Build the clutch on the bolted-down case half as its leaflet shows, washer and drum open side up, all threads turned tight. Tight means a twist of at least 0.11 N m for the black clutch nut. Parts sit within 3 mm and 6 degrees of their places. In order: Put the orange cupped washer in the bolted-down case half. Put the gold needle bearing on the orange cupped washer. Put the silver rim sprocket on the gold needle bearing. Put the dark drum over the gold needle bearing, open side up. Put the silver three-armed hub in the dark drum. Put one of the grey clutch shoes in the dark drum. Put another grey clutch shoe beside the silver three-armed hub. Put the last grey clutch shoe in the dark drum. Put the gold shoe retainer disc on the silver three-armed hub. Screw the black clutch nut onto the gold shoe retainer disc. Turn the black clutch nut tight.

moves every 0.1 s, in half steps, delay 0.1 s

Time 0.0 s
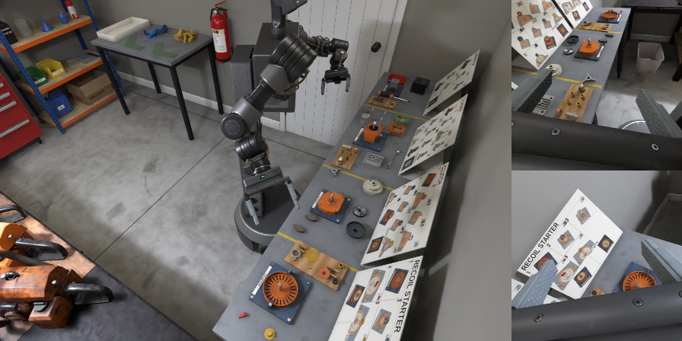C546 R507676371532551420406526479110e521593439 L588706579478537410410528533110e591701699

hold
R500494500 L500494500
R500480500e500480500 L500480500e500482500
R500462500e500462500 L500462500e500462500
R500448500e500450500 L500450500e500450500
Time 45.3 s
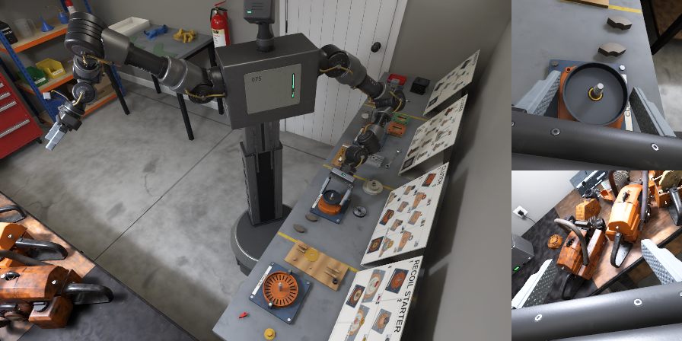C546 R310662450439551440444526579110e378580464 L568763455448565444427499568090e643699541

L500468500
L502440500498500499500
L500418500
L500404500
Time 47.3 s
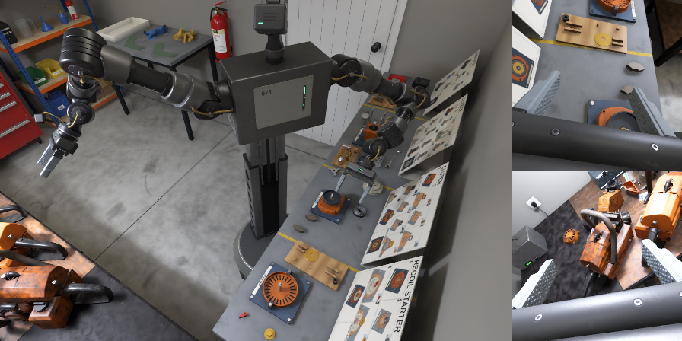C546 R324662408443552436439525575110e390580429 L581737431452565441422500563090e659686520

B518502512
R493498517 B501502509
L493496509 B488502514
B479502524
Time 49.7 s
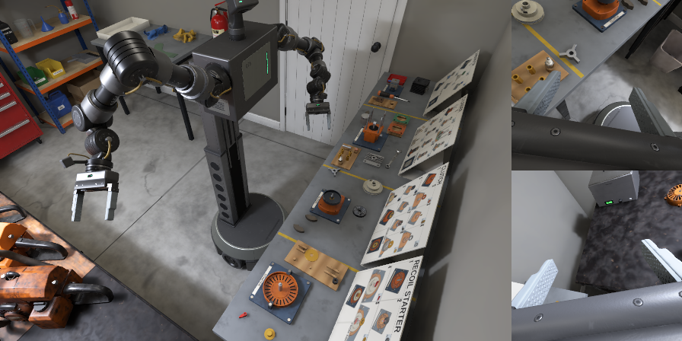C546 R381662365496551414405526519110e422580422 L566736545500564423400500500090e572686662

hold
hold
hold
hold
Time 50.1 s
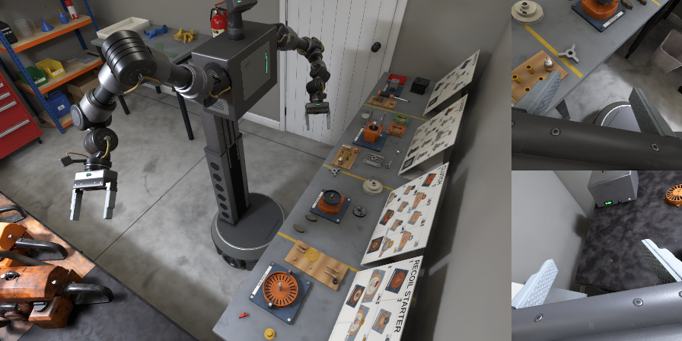C546 R381662365496551414405526520110e421579422 L566736545500564423400500500090e572686662

hold
B500500500 E501500
E514498
E541495
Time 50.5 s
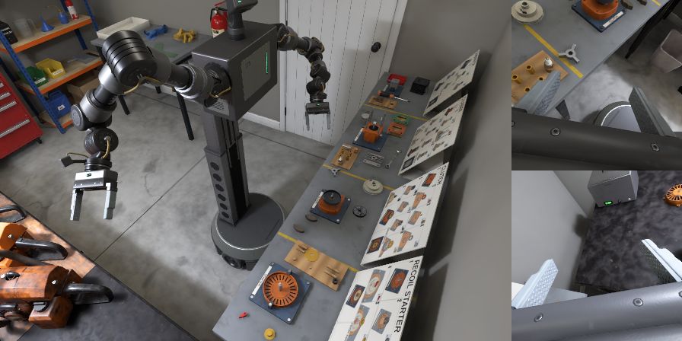C546 R381662365496551414405526520110e421580422 L566736545500564423400500500090e572686662

E575490
E603487
E616485
E609486
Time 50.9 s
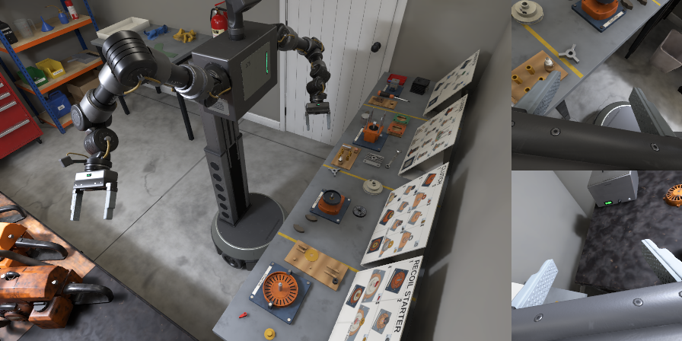C546 R381662365496551414405526520110e421580422 L566736545500564423400500500090e572686662

E586489
E552493
hold
hold
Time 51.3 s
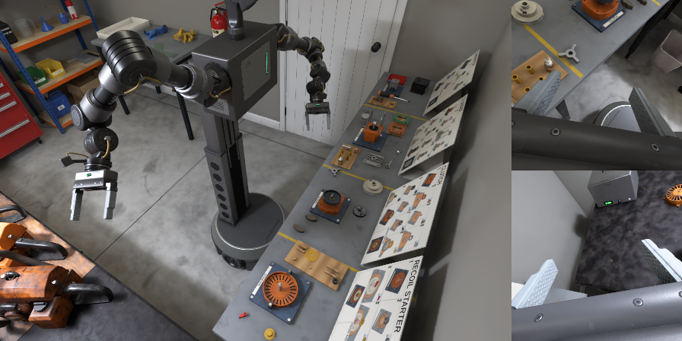C546 R381662365496551414405526520110e421580422 L566736545500564423400500500090e572686662

hold
hold
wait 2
L507502484500496500460
L514504466502492499460
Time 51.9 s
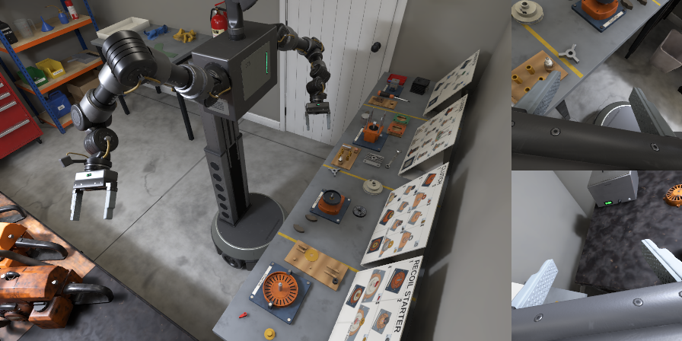C546 R381662365496551414405526520110e421579422 L567737544501564423400500499090e572687661

L528510437503484501460
L538516413504476500460
L541526399507468501460
L537532401507464501464
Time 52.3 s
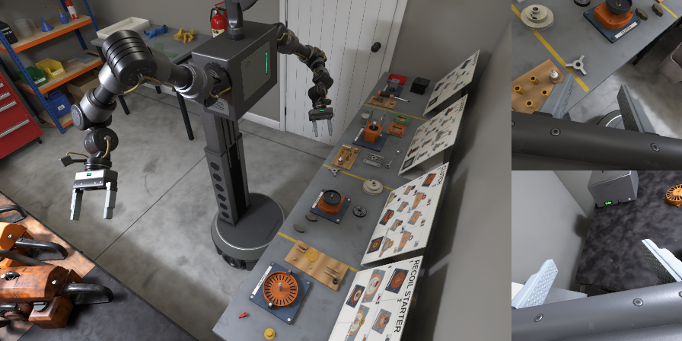C546 R381662365496551414405526520110e421579422 L574741527514567427402500482038e575700645

L531536416507460501500
L523540435507458501500
L516542455505458502500
L512544467505458502500
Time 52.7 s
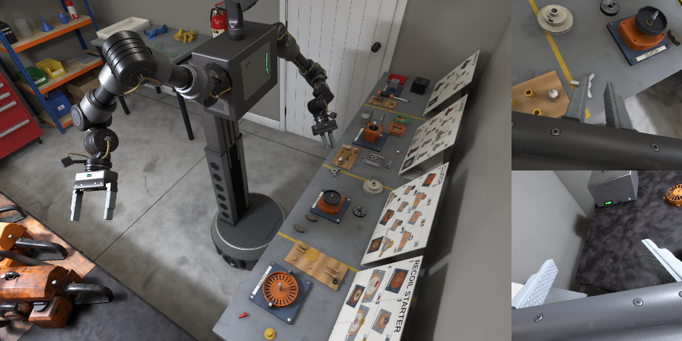C546 R381662365496551414405526520110e421579422 L579748514531570436410499456022e570714627

L511542478505460502500
L507542484505460502500e475528454
L506542489505460502500e523500441
L505544491505460502500e554482420
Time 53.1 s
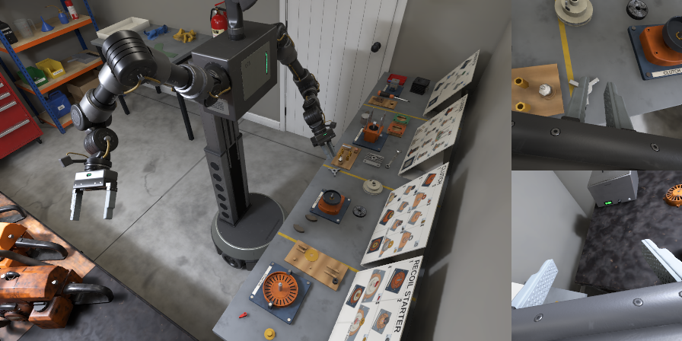C546 R381662365496551414405526520110e421579422 L579755511543573447423499436022e564720617

L501540502505462502500
L493532514503464503500
L492526523503472501500
L493528520500484500500e524480452
